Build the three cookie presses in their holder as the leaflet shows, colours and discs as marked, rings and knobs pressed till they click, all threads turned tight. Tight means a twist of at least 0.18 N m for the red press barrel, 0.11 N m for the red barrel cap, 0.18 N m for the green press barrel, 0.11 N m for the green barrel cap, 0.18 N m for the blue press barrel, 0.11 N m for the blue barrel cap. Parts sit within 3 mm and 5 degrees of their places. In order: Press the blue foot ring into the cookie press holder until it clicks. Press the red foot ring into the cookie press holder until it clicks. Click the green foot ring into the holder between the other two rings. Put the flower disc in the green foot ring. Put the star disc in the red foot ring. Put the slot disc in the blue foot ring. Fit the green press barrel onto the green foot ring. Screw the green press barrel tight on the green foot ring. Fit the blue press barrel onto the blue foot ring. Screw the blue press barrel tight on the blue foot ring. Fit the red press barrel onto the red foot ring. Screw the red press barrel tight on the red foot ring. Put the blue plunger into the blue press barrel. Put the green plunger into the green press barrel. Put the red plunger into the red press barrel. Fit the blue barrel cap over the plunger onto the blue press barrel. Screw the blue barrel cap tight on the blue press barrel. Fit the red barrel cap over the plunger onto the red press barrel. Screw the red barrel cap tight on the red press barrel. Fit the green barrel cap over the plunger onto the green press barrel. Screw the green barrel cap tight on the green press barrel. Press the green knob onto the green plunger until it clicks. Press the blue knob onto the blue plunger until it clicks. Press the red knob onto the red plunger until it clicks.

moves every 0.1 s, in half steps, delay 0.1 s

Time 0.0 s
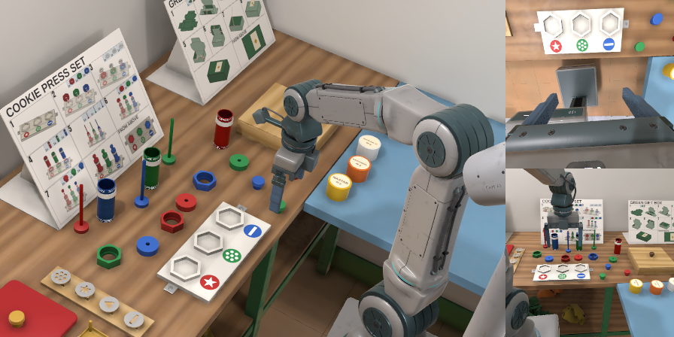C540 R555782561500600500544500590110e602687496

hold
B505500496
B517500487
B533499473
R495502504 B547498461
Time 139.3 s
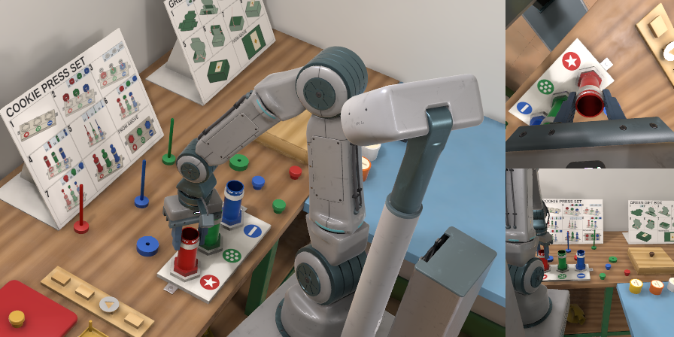C540 R509818553500600500405500470043e558690530

R500506500500598500500
R500506500500600500500
R500504500500600500500
R498504499500602500500
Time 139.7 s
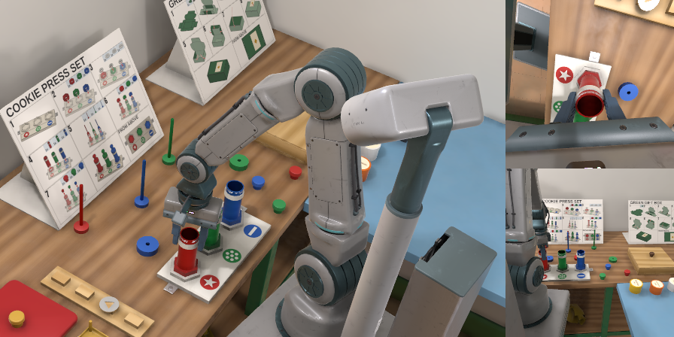C540 R509818553500600500407500537043e558690529

R498506499500602500500
R498506499500602500500
R500504500499602502500
R500504500499602502500
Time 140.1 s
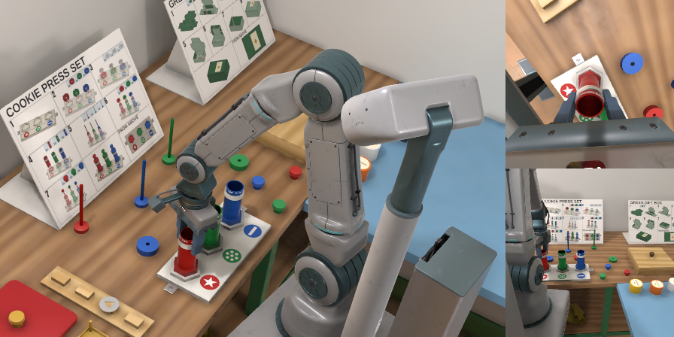C540 R509818553500600500446500584043e557690528

R500504500500602500500
R497506501500602500500
R499506502500602500500
R499506502500600500500
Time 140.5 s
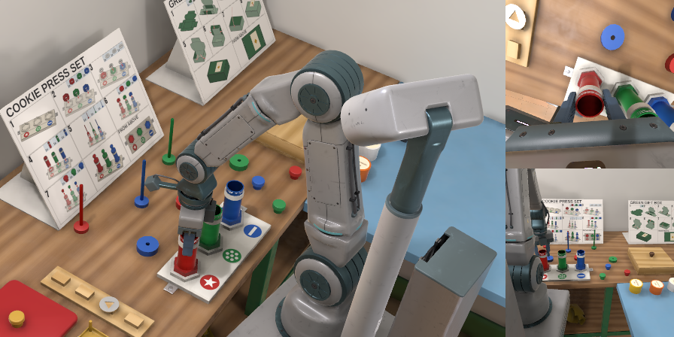C540 R509818553500600500514500599043e556690527

R499504502500600500500
R499504502500602500500
R500504500500602500500
R500506500500602500500
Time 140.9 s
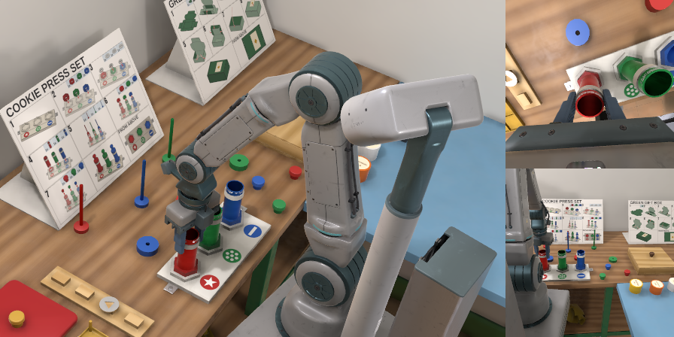C540 R509818553500600500575500566043e556690526

R500506500500602500500
R499504502500602500500
R499506502499602502500
R499506502499602502500
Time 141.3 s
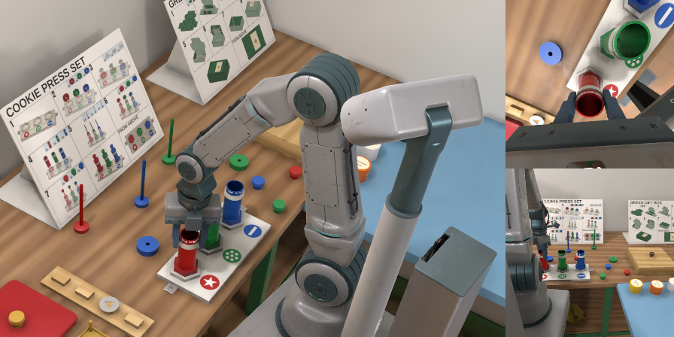C540 R509818553500600499600500493043e554690524

R502504501500602500500
R502504501500602500500
R502506501500602500500
R502504501500602500500
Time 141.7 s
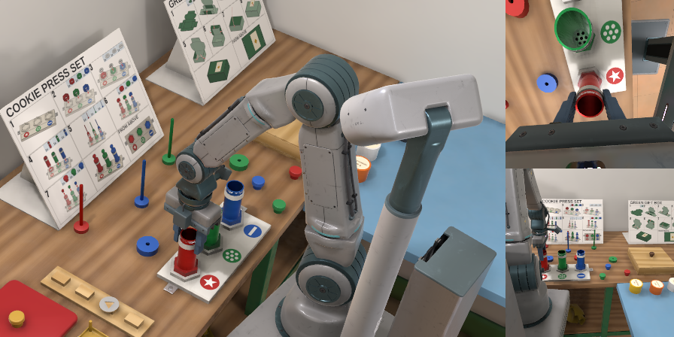C540 R509818553500600499577500436043e554690524

R500504500500602500500
R500506500500590500500
R500506500500574500500
R502504501500550500500
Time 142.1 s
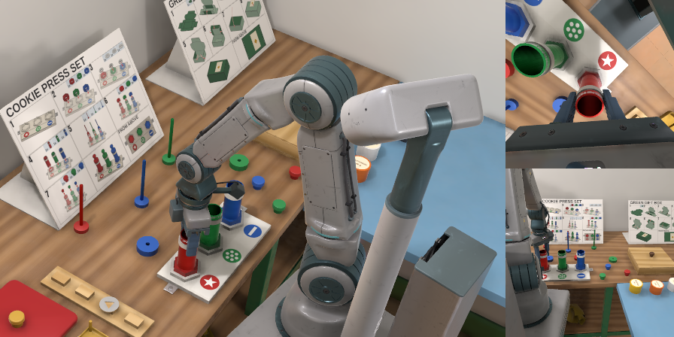C540 R509819553500600500517500401043e553690522

hold
hold
R501504498500502500510
hold
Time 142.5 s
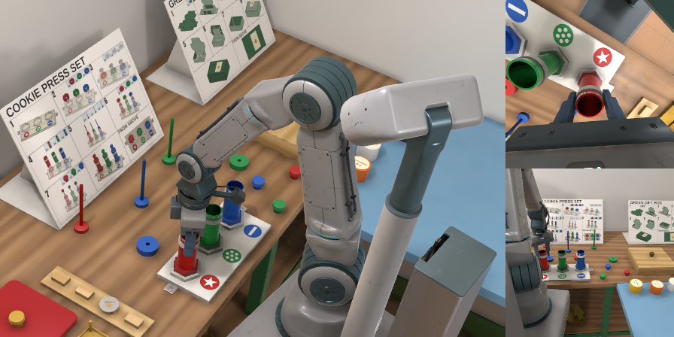C540 R509819553500600499506500400051e553690522

R500504500500500500500
R501500503500490500500
R501496503500476500500
R500494500501452498500
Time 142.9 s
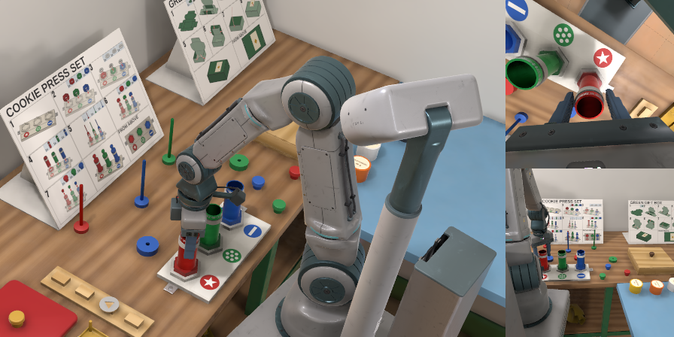C540 R509819553500600499513499401053e553690522

R500496500501424498500
R500498500500404500500
R500500500500398500500
R500500500500398500500
